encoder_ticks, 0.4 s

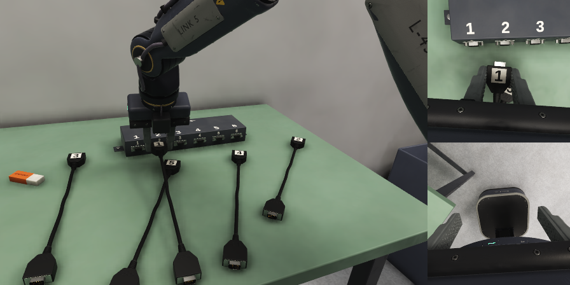R joints -38 33 -1 76 -15 84 40, 445 6 222, 0 0 -100, 0 -100 0, 110. L joints 55 27 -17 76 18 42 -43, 308 727 50, 30 23 -93, 62 -79 1, 33. Torso joints 423. Camera -190 401 346, 83 34 -44, 40 -92 5
1621,2421,2033,2911,1873,3002,2499,110,2677,2350,1854,2909,2253,2529,1564,33,423

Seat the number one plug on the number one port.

1621,2420,2033,2911,1873,3002,2498,110,2711,2410,1842,2841,2277,2529,1603,22,423
